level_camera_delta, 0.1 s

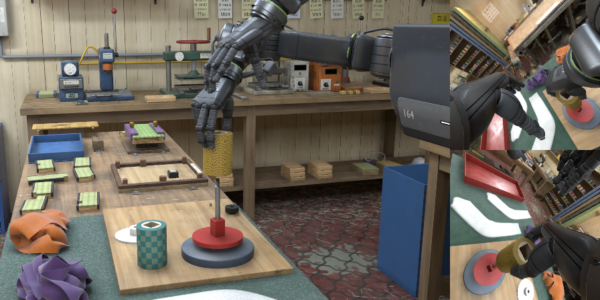R -15 218 1042, 0 100 0, -51 0 -86, 49, tips 13 7 105, 20 69 105, 5 69 105, -8 35 47, -18 35 43. L 20 108 980, 0 100 0, 95 0 32, 81, tips 13 10 103, 18 -89 104, 3 -90 105, -11 -90 102, -24 -88 86. Base. Camera 459, 0 22 97, 100 0 0

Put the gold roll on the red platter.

R500504500500500499485t501522497i499489499m500489498r500500500l500500500 L500500500 B500500500
